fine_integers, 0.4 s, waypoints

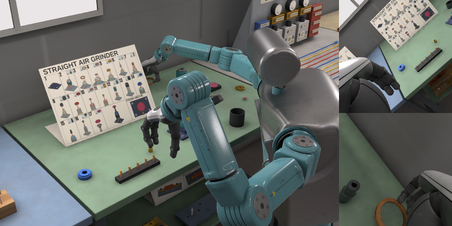R 638 -633 30, 1 -1 -100, 86 -50 1, 31, tips 15 15 110, 15 79 111, 6 45 63. L 491 328 291, 0 -1 -100, -71 71 0, 56, tips 15 -12 124, 21 -82 125, 4 -83 125. Base. Camera 413 1203 861, 6 -88 -48, -100 -6 -1
63787,-63343,3012,27145,15590,111,3148,1509,1530,11044,1520,7903,11136,623,4453,6305,49072,32821,29119,12003,-28999,75,5570,1539,-1172,12435,2103,-8225,12521,423,-8260,12539,0,0,0

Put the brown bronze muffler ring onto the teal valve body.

57749,-54914,8652,22746,21795,206,1684,1716,3622,10549,1839,5807,10488,625,4459,6301,49061,32824,29100,12006,-29001,77,5594,1554,-1146,12434,2099,-8246,12521,425,-8279,12486,-14,-11,-2
